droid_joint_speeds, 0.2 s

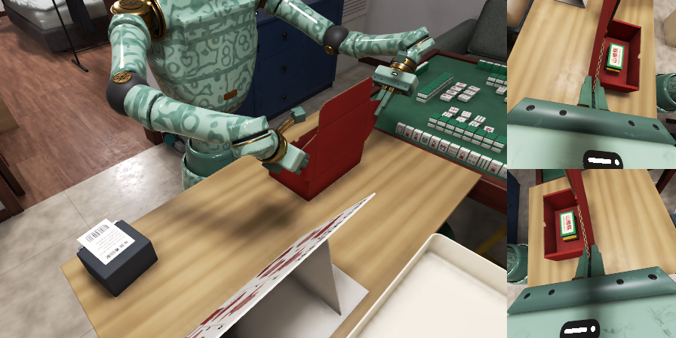R joints 86 37 -82 63 146 -80 -52, 613 -159 944, 2 71 -70, 100 -2 1, 2. L joints 64 19 -25 59 116 -117 -32, 618 153 944, 0 -70 -71, -100 1 -1, 2. Torso joints 297. Base. Camera 995 -633 1442, -58 49 -65, 68 73 -5

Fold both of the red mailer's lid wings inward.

[-0.03, 0.26, -0.05, 0.54, -0.36, 0.57, 0.29, 1.00, -0.30, 0.15, 0.06, 0.61, -0.20, 0.32, 0.34, 1.00, 0.000, 0.000, 0.000, 0.00]
